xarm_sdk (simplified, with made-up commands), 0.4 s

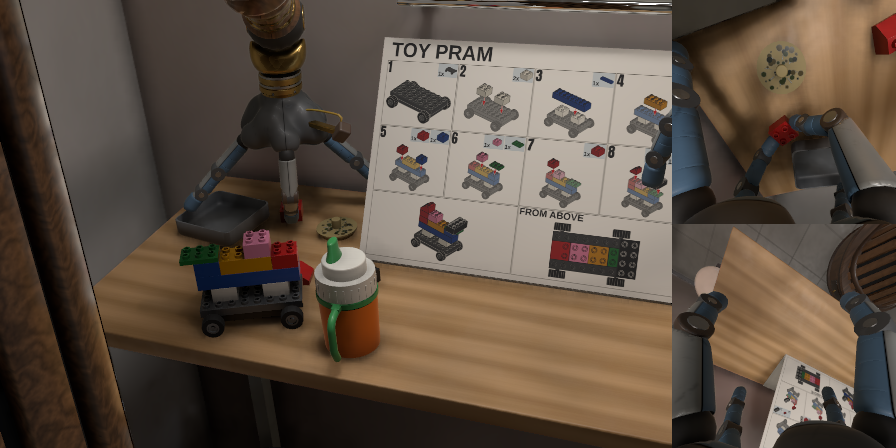R 603 -336 220, 0 0 -100, 0 100 0, 195, tips 0 -110 179, 109 0 179, 0 109 179, -109 0 179. L 643 337 23, -4 4 -100, -73 -68 0, 27, tips 0 23 178, 144 0 159, 0 -23 177, -144 0 159. Base. Camera -314 -594 716, 66 58 -48, 62 -78 -10
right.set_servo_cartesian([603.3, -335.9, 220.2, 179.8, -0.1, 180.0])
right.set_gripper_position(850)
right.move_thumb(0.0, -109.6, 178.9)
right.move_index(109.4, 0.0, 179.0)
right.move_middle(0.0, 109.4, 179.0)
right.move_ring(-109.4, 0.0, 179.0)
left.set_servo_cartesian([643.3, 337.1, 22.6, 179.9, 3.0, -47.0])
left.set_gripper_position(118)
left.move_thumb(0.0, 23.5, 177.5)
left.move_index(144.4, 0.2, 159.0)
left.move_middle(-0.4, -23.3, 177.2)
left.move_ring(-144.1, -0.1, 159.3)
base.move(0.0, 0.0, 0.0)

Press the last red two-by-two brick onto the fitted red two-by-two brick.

right.set_servo_cartesian([603.1, -335.7, 220.3, 179.8, -0.1, 180.0])
left.set_servo_cartesian([624.9, 336.9, 60.8, 180.0, 2.9, -46.5])
left.set_gripper_position(44)
left.move_thumb(0.0, -4.8, 160.1)
left.move_index(133.0, 0.2, 168.1)
left.move_middle(0.4, 15.9, 151.1)
left.move_ring(-135.8, -0.1, 165.3)
